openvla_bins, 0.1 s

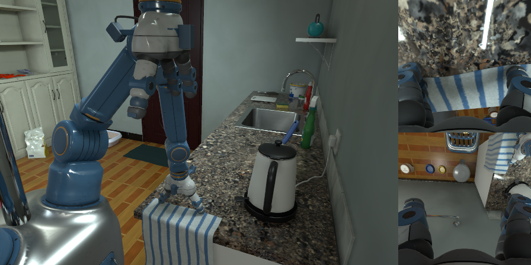R -56 -61 393, -1 93 36, 37 -33 87, 115, tips 0 -72 116, 15 70 117, -15 70 117. L -59 239 852, 3 88 48, 88 20 -43, 115, tips 0 72 114, 15 -71 117, -18 -73 116. Camera 551, 2 -93 -36

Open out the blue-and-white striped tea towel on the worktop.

128 128 128 128 128 128 255 128 128 128 128 128 128 128 128 128 131 125 136 128 128 128 236 128 127 129 128 128 128 129 128 128
